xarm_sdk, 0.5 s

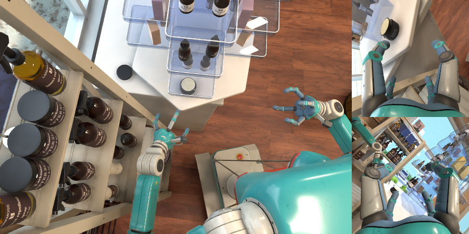R 311 -38 1016, 15 90 40, 97 -20 10, 84, tips 0 -49 123, 48 0 123, 0 48 123, -48 0 123. L 347 352 884, 68 -45 -58, -60 -80 -9, 110, tips 0 62 125, 61 0 125, 0 -61 125, -60 0 125. Camera 173 369 1784, 21 -4 -98, -18 -98 0
right.set_servo_cartesian([310.9, -38.3, 1016.5, 14.4, -65.5, -115.0])
right.set_gripper_position(563)
right.move_thumb(0.0, -48.6, 123.3)
right.move_index(48.3, 0.0, 123.2)
right.move_middle(0.0, 48.3, 123.2)
right.move_ring(-48.3, 0.0, 123.2)
left.set_servo_cartesian([346.8, 351.8, 883.7, -171.5, -53.9, -43.7])
left.set_gripper_position(741)
left.move_thumb(0.0, 62.5, 125.1)
left.move_index(60.7, 0.0, 125.4)
left.move_middle(0.0, -60.9, 125.4)
left.move_ring(-60.4, 0.0, 125.3)

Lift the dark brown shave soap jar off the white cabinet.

right.set_servo_cartesian([311.1, -38.4, 1016.4, 14.4, -65.5, -115.0])
right.set_gripper_position(565)
right.move_thumb(0.0, -49.0, 123.2)
right.move_index(48.9, 0.0, 123.1)
right.move_middle(0.0, 48.9, 123.1)
right.move_ring(-48.9, 0.0, 123.1)
left.set_servo_cartesian([367.7, 336.8, 897.6, -136.5, -58.4, -77.8])
left.set_gripper_position(519)
left.move_thumb(0.0, 42.1, 124.3)
left.move_index(31.7, 0.0, 123.6)
left.move_middle(0.0, -33.0, 123.7)
left.move_ring(-30.9, 0.0, 123.5)
